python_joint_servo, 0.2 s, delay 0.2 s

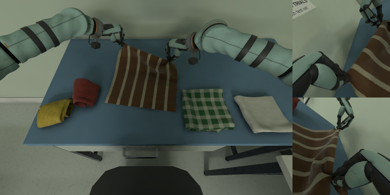R joints 73 55 -60 94 87 -48 19, 606 -100 896, 13 15 -98, 66 73 20, 0, tips 12 30 105, 18 41 105, 5 42 105. L joints 80 51 -64 75 109 -41 -9, 672 107 916, 18 -23 -96, -61 74 -29, 0, tips 11 -39 103, 17 -36 103, 3 -42 107. Torso joints 193. Base. Head 0 48. Camera 167 0 1297, 52 0 -86, 0 -100 0
right.servo_j([1.270, 0.965, -1.043, 1.643, 1.518, -0.840, 0.337])
right.gripper.move(0.000)
right.move_thumb(0.012, 0.030, 0.105)
right.move_index(0.018, 0.041, 0.105)
right.move_middle(0.005, 0.042, 0.105)
left.servo_j([1.389, 0.890, -1.120, 1.304, 1.904, -0.713, -0.153])
left.gripper.move(0.000)
left.move_thumb(0.011, -0.039, 0.103)
left.move_index(0.017, -0.036, 0.103)
left.move_middle(0.003, -0.042, 0.107)
torso.move(0.193)
base.move(0.000, 0.000, 0.000)
head.move(0.000, 0.839)

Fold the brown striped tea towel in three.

right.servo_j([1.266, 0.903, -1.054, 1.527, 1.506, -0.821, 0.297])
right.move_thumb(0.017, 0.062, 0.088)
right.move_index(0.015, 0.021, 0.094)
right.move_middle(0.004, 0.032, 0.100)
left.servo_j([1.368, 0.802, -1.112, 1.169, 1.875, -0.670, -0.206])
left.move_thumb(0.016, -0.063, 0.089)
left.move_index(0.015, -0.021, 0.094)
left.move_middle(0.004, -0.028, 0.099)
head.move(0.000, 0.836)
